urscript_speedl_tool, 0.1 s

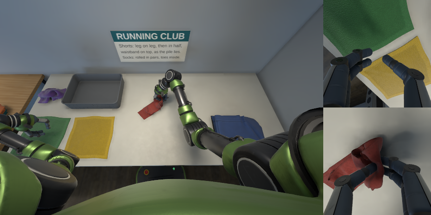R -3 771 494, -1 100 0, 98 1 20, 2, tips 0 -8 142, 12 11 145, -12 11 145. L -671 691 235, 0 100 0, 61 0 79, 20, tips 0 19 145, 12 -18 147, -12 -18 147. Base. Camera 1619, 0 88 48, 100 0 0

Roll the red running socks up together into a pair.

speedl(in_tool([-0.005, -0.027, -0.033, -0.56, -0.01, -0.30]), a=5) # right
rq_move(255) # right
set_thumb([0.000, 0.000, 0.000]) # right
set_index([0.000, 0.000, 0.000]) # right
set_middle([0.000, 0.000, 0.000]) # right
speedl(in_tool([0.000, 0.000, 0.000, 0.00, 0.00, 0.00]), a=5) # left
rq_move(215) # left
set_thumb([0.000, 0.000, 0.000]) # left
set_index([0.000, 0.000, 0.000]) # left
set_middle([0.000, 0.000, 0.000]) # left
set_base([0.000, 0.000, 0.00])
